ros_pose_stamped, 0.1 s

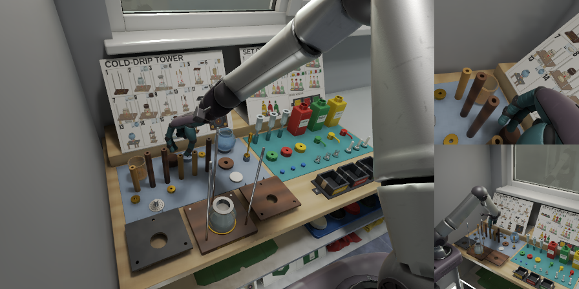R 615 82 927, -9 15 -98, 75 66 3, 30, tips 15 24 124, 24 70 125, 6 68 125, -10 40 66, -22 39 59. Base. Camera 93 226 1383, 69 -36 -63, -41 -91 6
pose: {position: {x: 0.6146, y: 0.0820, z: 0.9266}, orientation: {x: -0.412, y: -0.907, z: -0.051, w: 0.072}}
gripper: {position: 0.0298}
thumb: {thumb_x: 0.0151, thumb_y: 0.0241, thumb_z: 0.1241}
index: {index_x: 0.0236, index_y: 0.0695, index_z: 0.1252}
middle: {middle_x: 0.0063, middle_y: 0.0683, middle_z: 0.1254}
ring: {ring_x: -0.0099, ring_y: 0.0403, ring_z: 0.0659}
little: {little_x: -0.0215, little_y: 0.0395, little_z: 0.0593}
base: {forward: 0.0000, left: 0.0000, turn_left: 0.000}

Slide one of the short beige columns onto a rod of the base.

pose: {position: {x: 0.6146, y: 0.0812, z: 0.9068}, orientation: {x: -0.412, y: -0.907, z: -0.049, w: 0.076}}
gripper: {position: 0.0228}
thumb: {thumb_x: 0.0151, thumb_y: 0.0281, thumb_z: 0.1241}
index: {index_x: 0.0236, index_y: 0.0655, index_z: 0.1252}
middle: {middle_x: 0.0063, middle_y: 0.0633, middle_z: 0.1254}
ring: {ring_x: -0.0099, ring_y: 0.0403, ring_z: 0.0660}
little: {little_x: -0.0213, little_y: 0.0395, little_z: 0.0594}
base: {forward: -0.0001, left: 0.0000, turn_left: 0.000}
